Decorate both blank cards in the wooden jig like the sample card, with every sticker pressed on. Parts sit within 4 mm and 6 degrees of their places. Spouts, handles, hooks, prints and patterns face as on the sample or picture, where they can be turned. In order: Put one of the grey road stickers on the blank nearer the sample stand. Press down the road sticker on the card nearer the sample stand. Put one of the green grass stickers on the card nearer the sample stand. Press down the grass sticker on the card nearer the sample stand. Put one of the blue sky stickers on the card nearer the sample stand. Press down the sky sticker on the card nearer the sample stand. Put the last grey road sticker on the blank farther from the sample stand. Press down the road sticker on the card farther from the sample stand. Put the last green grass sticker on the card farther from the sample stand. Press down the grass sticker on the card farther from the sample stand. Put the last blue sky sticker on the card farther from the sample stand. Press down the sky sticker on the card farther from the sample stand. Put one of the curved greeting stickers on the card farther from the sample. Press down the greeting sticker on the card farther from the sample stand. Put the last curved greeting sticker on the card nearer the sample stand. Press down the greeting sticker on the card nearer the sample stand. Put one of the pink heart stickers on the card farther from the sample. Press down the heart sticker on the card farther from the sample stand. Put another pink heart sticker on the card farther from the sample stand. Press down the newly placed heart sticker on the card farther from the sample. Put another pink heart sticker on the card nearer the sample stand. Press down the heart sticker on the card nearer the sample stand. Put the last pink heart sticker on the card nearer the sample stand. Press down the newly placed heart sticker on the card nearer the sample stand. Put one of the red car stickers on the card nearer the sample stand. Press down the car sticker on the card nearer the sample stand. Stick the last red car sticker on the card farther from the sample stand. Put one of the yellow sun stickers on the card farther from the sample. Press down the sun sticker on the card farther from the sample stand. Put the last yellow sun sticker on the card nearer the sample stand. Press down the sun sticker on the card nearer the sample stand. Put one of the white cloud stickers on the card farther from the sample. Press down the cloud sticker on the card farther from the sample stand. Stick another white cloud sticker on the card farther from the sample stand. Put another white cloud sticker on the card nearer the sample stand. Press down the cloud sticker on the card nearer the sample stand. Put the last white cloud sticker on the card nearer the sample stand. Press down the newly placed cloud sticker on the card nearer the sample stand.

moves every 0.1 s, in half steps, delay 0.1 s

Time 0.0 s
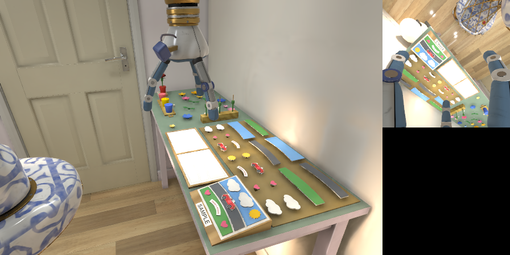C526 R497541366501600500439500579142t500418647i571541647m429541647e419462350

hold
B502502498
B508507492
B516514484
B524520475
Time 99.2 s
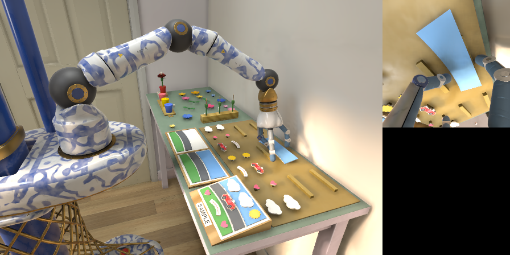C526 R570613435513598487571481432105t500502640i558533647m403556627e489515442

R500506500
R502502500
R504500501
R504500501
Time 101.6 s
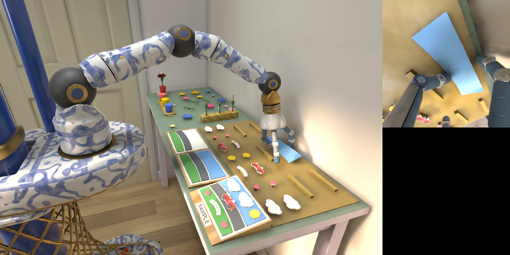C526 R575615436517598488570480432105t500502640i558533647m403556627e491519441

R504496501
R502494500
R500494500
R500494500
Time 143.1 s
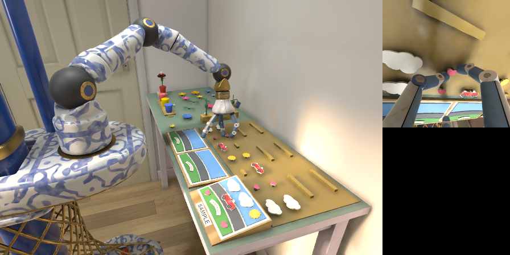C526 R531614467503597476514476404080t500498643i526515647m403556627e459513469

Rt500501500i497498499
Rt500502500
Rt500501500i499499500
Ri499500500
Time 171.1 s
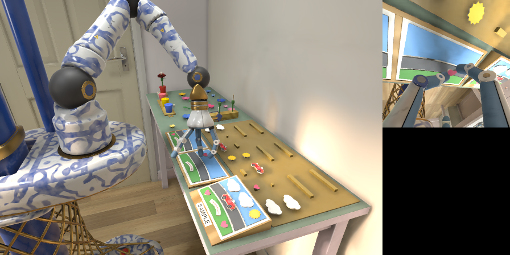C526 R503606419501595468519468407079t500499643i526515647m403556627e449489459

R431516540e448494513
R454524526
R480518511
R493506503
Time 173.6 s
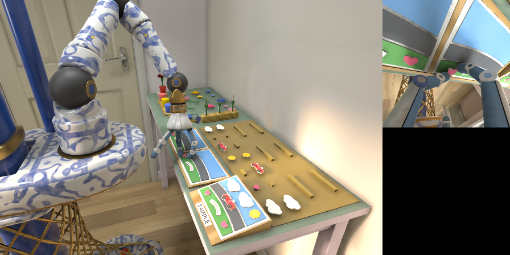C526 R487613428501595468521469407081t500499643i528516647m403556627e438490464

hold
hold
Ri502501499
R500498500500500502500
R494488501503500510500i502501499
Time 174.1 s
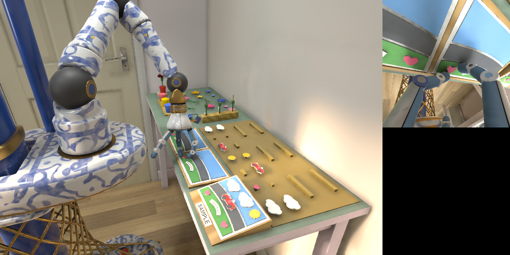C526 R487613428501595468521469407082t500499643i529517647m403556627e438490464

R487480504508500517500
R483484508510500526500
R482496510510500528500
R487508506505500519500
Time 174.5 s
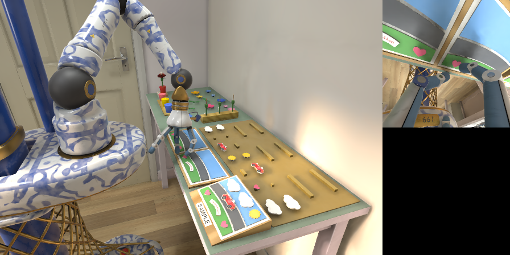C526 R484610429488596473525477406083t500499643i531518646m403556627e441487460

R494514501
R498510500
Ri502500501
Ri505499503
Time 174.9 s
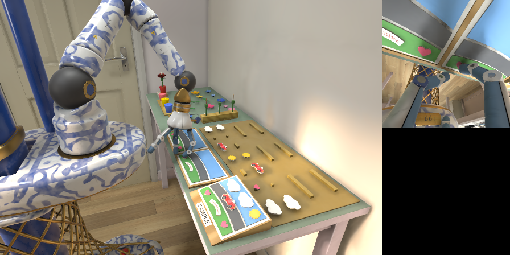C526 R483611430483595474526479406082t500499643i529519645m403556627e445488460

Ri506498503
R498502498i506496503
R498486498i508496503
R503468494500502498500i510496503
R525454479501502494500i504500501
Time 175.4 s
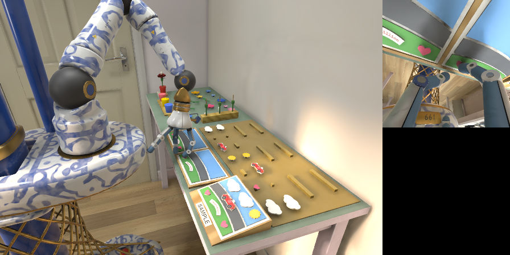C526 R483610430483595474526479406083t500499643i532516648m403556627e444487459

R550452461501502494500i497503499
R570470448501502494500i495503498
R580488439499502492500i496502498
R582498435499502492500i498501499
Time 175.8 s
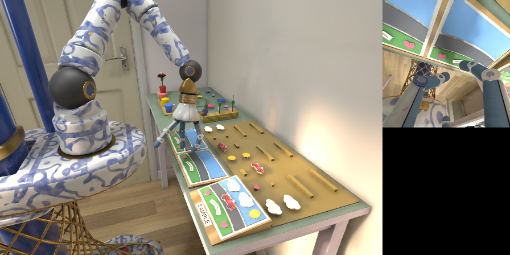C526 R492602423487596475524479405084t500499643i533517648m403556627e446483454

R583502433499502492500
R583502433499502490500
R582502435499502490500
R582500437499502490500e560524475
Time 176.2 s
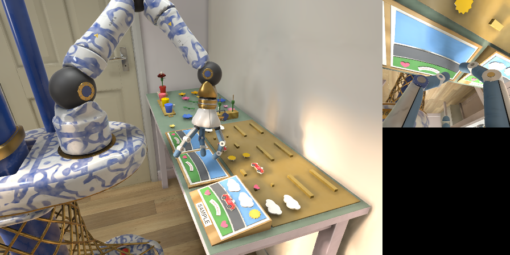C526 R510602409492597475521478405083t500499643i531518647m403556627e460486449

R584500436499502490500e559526472
R582502435499502490500e558526466
R580504437501502490500e558528462
R577514441501502490500e556532462
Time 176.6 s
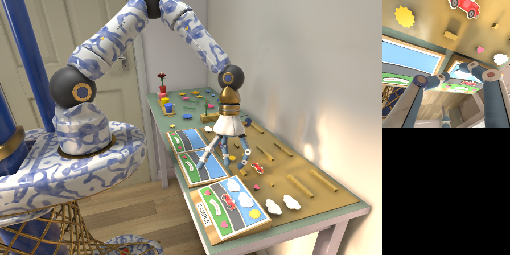C526 R527602396497597475518476405083t500499643i531518647m403556627e473491443

R568528447499502492500e554536463
R541542468499502494500e540534476
R514544490501500494500e522524491
R500528500e508512499
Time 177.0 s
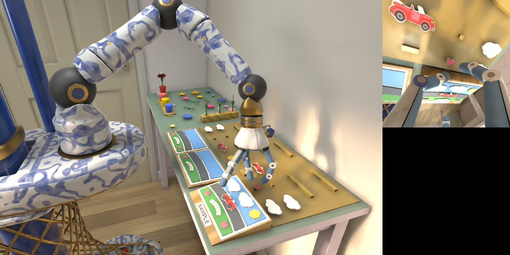C526 R541607385501597476515476404083t500499643i531518647m403556627e484499436

Re502502500
hold
R500500502
hold
hold
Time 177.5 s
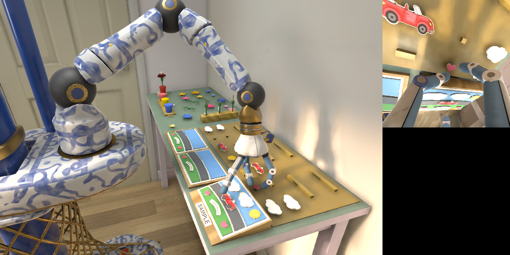C526 R541611385503597476515476404083t500499643i531518647m403556627e485500436

R500508500500502500500
R500516500
R500516500
R502510500498500500500
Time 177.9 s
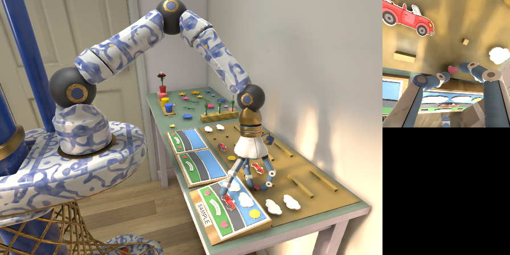C526 R541613385503597476514476404083t500499643i531518647m403556627e486502436

hold
R500502500
hold
hold
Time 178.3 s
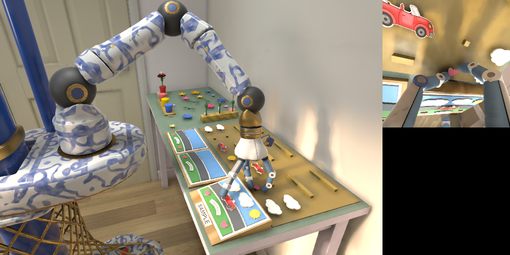C526 R541614385503597475514475404083t500499643i531518647m403556627e486503436

Ri498499500
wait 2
Ri498499500
hold
Ri498499500
Ri498499500
hold
Ri498499500
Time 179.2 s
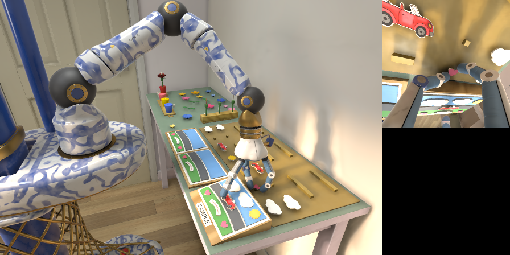C526 R541614385503597475514475404081t500499643i528516647m403556627e486503436

Ri498500500
hold
Ri497500500
hold
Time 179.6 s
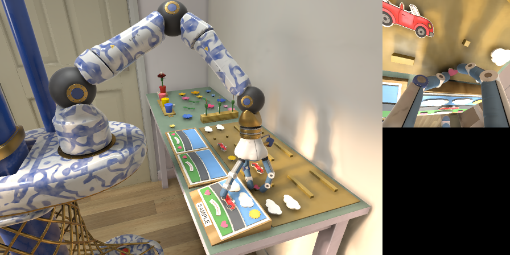C526 R541614385503597475514475404080t500499643i528516647m403556627e486503436

hold
Ri497499499
Ri497498499
Ri497497499
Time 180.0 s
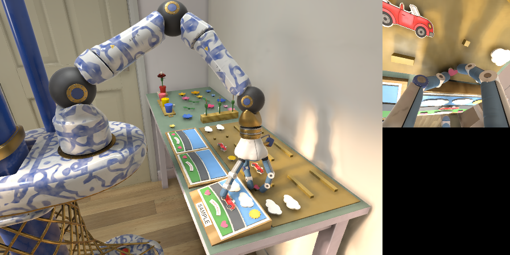C526 R541614385503597475514475404080t500499643i526516647m403556627e486503436

hold
Ri498497499
hold
R500496500
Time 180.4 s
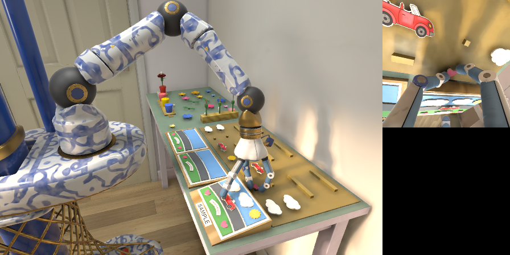C526 R541614385503597475514475404079t500499643i526514647m403556627e486503436

R500492500i498500500
R500484500
R500480500i498501500
Ri498500500
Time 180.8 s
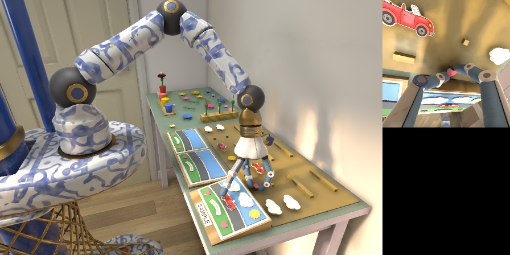C526 R541613385503597475514475404079t500499643i526515647m403556627e486502436

R500496500
hold
hold
R500476500i500498500
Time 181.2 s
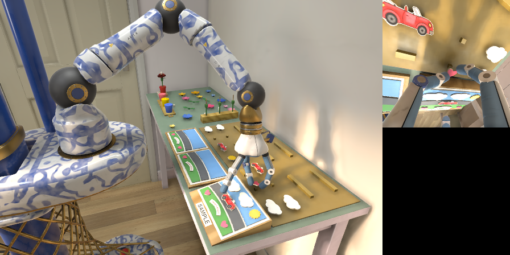C526 R541611385503597475514475404079t500499643i525516647m403556627e485501436

R493456503
R460452512502498500500
R424464523500496500500
R400480532500496500500
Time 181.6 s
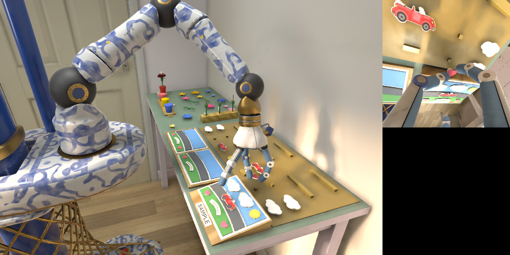C526 R538604386503597476515476404079t500499643i526515647m403556627e481495437

R394492535500496502500i498500500
R390498536500496502500
R390502536500496502500
R394510533500496502500
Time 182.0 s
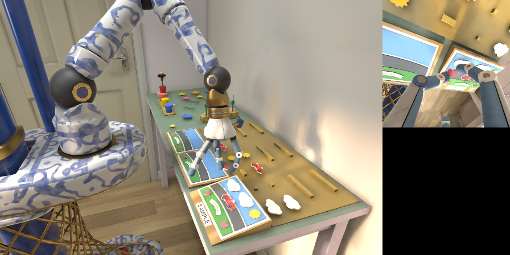C526 R517602393505597476518476405079t500499643i526515648m403556627e466483440

R403522530500496502500
R432536520500496502500
R462542511500496502500
R488530502
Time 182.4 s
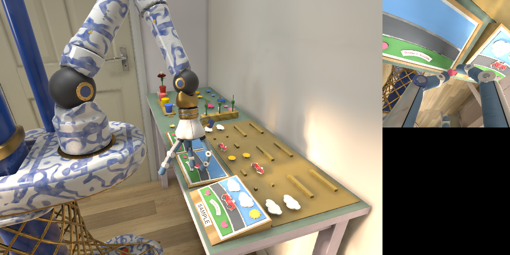C526 R497606400505597476521476405079t500499643i526515648m403556627e457478441

R496510501
hold
hold
R502508500
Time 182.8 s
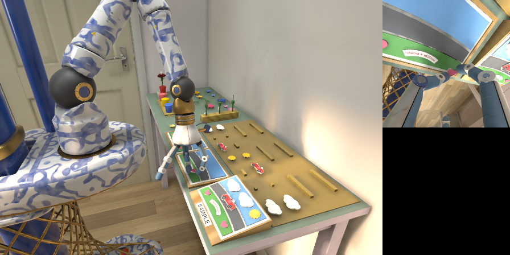C526 R496610400505597476522476406079t500499643i526515648m403556627e460479441

R502516500
R500516500
R500510500
hold
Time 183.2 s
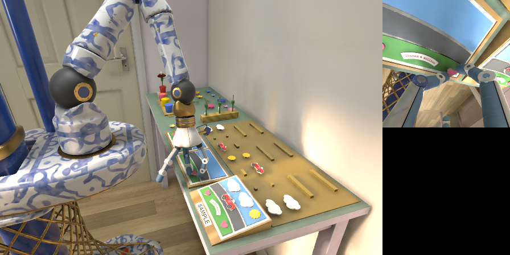C526 R496612400505597476522476405079t500499643i526515648m403556627e462480440

hold
hold
Ri501501500
hold
Ri502501500
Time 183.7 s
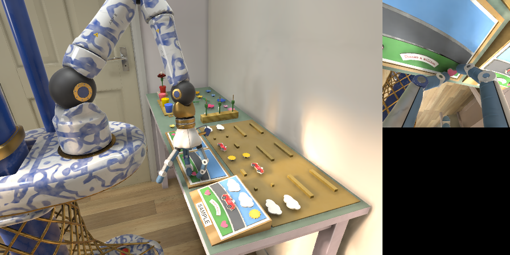C526 R496613400505597476522476405079t500499643i526515648m403556627e463481440

hold
Ri502501500
Ri501500500
hold
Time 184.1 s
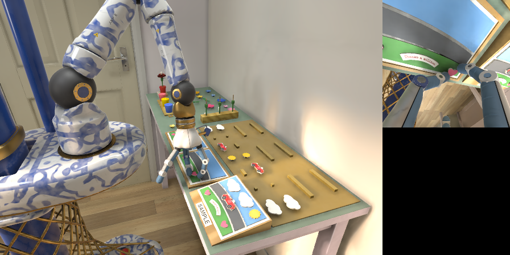C526 R496613400505597476522476405081t500499643i528517648m403556627e463481440

Ri501500500
hold
hold
hold
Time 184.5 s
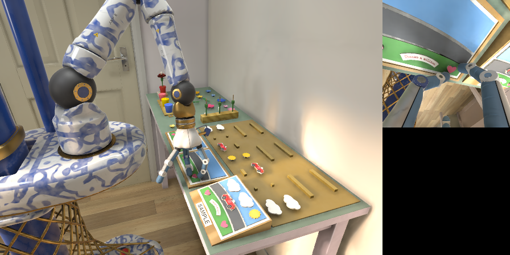C526 R496613400505597476522476405081t500499643i529517648m403556627e463481440

R489490504505500509500i510506499
R476482509508500517500
R470484512509500524500
R470494512506500525500
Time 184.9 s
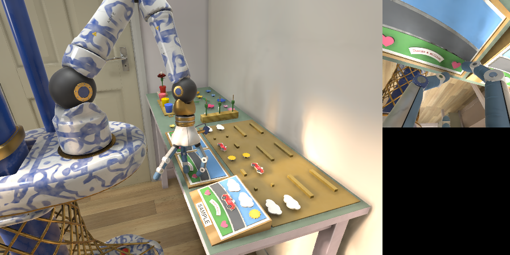C526 R492611401497598480524481405087t500499643i537521647m403556627e461480440

R481506507504500517500
R492514503
R498512500502500502500
hold
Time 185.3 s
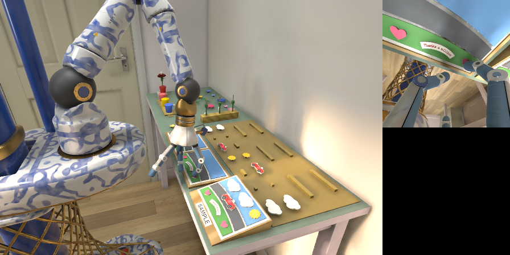C526 R489611403489598482525485404089t500499643i538523646m403556627e462481441

Ri502499501
Ri503498502
R498504500i504497503
R502488502500494502500i503496503
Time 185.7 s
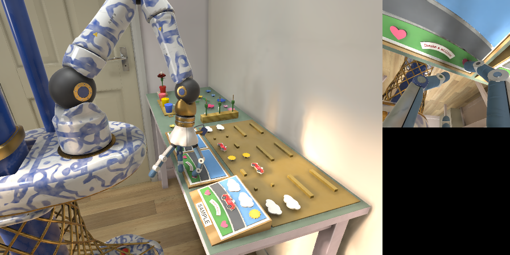C526 R489611403489598482525485404089t500499643i538523646m403556627e463481440

R510472512502486500500i503495503
R533470539503478496500i500499500
R555480565503472492500i498502499
R567494581501470492500i498503498e483514536
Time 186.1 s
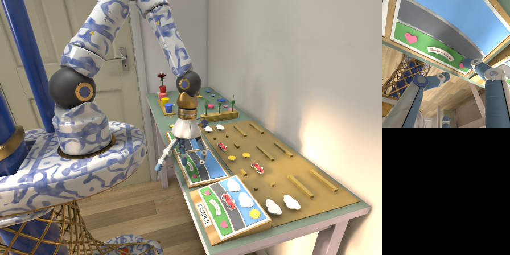C526 R494607408493598482536486408089t500499643i541519648m403556627e458478441

R569500583503470492500e491522537
R568502585503470492500e498522530
R569502583503470490500e503520523
R569504581503470490500
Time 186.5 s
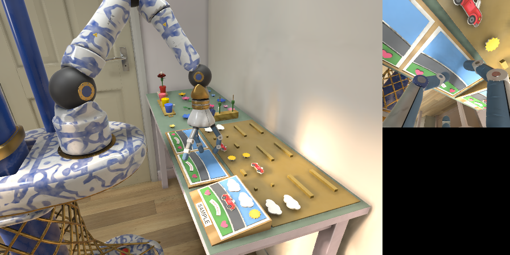C526 R508606426502598482554484418089t500499643i539522647m403556627e456482448

R566510576503470490500
R550520556503470490500
R534528533503472490500
R516522514503482494500
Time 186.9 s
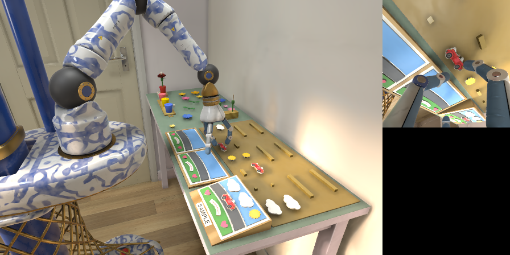C526 R520609440511598485570482431089t500499643i539522647m403556627e458487452

hold
hold
hold
hold
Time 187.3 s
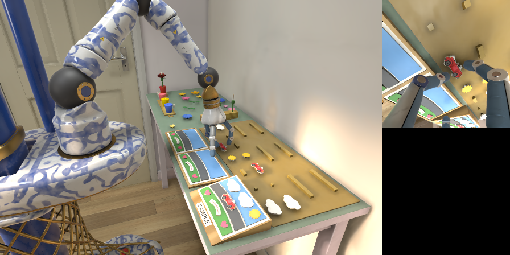C526 R522611441514598487573481434089t500499643i539522647m403556627e460488452

R500508500
R500514500502500500500
R502514500
R502510498
hold
